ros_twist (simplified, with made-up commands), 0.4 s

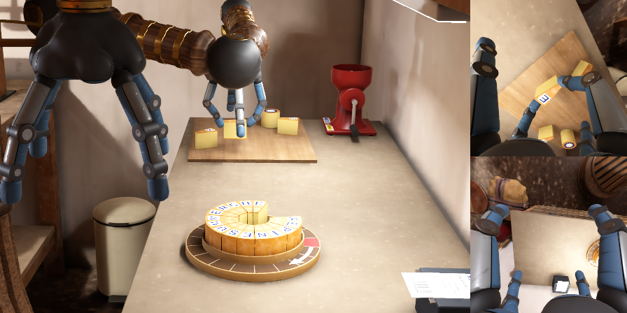R 757 -199 311, 0 0 -100, 0 100 0, 195, tips 0 -110 179, 109 0 179, 0 109 179, -109 0 179. L 257 670 97, 0 0 -100, -70 -72 0, 55, tips 0 38 179, 131 0 170, 0 -37 178, -130 0 170. Base. Camera 1370 -680 573, -60 73 -31, 77 64 1

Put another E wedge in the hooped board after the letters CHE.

right_twist: {linear: {x: 0.000, y: 0.001, z: 0.000}, angular: {x: 0.00, y: 0.00, z: 0.00}}
right_gripper: {position: 0.195}
right_thumb: {thumb_x: 0.000, thumb_y: 0.000, thumb_z: 0.000}
right_index: {index_x: 0.000, index_y: 0.000, index_z: 0.000}
right_middle: {middle_x: 0.000, middle_y: 0.000, middle_z: 0.000}
right_ring: {ring_x: 0.000, ring_y: 0.000, ring_z: 0.000}
left_twist: {linear: {x: 0.082, y: -0.077, z: 0.094}, angular: {x: 0.01, y: 0.00, z: 0.21}}
left_gripper: {position: 0.040}
left_thumb: {thumb_x: 0.000, thumb_y: 0.000, thumb_z: 0.000}
left_index: {index_x: -0.006, index_y: 0.000, index_z: 0.004}
left_middle: {middle_x: 0.000, middle_y: 0.000, middle_z: 0.000}
left_ring: {ring_x: 0.023, ring_y: 0.000, ring_z: 0.012}
cmd_vel: {linear: {x: 0.000, y: 0.000}, angular: {z: 0.000}}
